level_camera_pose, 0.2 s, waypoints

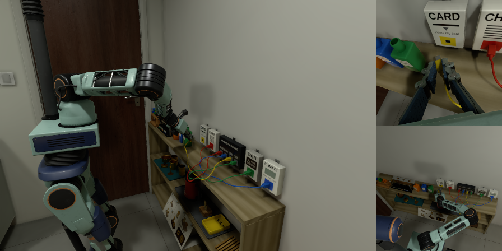R 12 406 1139, 47 67 58, 78 0 -63, 14. Base. Camera 501, 0 28 96, 100 0 0
R503602535547567558578500437014 B500500500

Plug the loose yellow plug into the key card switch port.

R505602537555567550567500426000
